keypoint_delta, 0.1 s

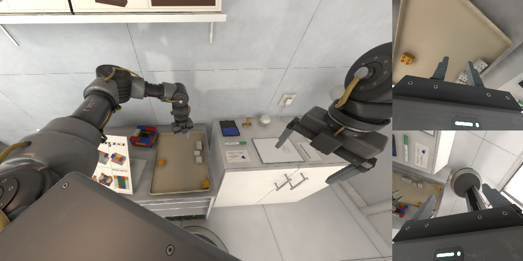R 263 282 167, 0 100 0, 60 0 -80, 110. L -75 591 500, 0 100 0, 91 0 41, 42. Base. Camera 685, 0 73 68, 100 0 0

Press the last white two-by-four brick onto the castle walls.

R500500500 L557512498506500486497500515 B500500500
